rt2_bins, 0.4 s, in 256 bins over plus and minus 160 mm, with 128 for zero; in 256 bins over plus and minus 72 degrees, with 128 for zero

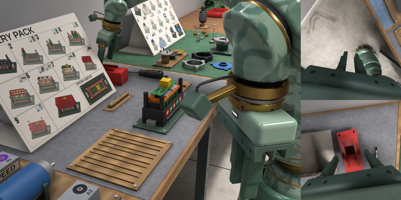R 612 -353 78, 24 -9 -97, -36 -93 0, 80. L 365 485 176, 0 0 -100, 14 -99 0, 21. Base. Camera 509 838 467, -5 -90 -42, -100 6 0

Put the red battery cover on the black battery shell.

0 128 129 124 128 128 128 70 128 128 128 128 128 128 205 128 128 128
